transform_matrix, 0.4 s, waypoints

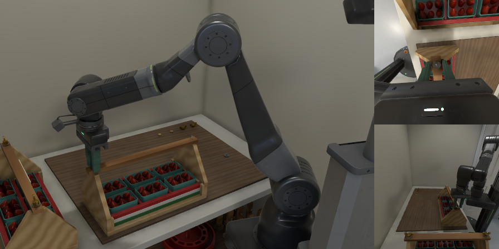R 317 489 204, 0 0 -100, 95 30 0, 30. Base. Camera -676 552 834, 85 -29 -45, -29 -95 5
matrix: -0.303 0.953 -0.001 0.317 0.953 0.303 0.000 0.489 0.001 -0.001 -1.000 0.204; gripper: 0.030
base: 0.000 0.000 0.000

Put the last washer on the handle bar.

matrix: -0.303 0.953 -0.002 0.331 0.953 0.303 0.000 0.460 0.000 -0.002 -1.000 0.234; gripper: 0.033
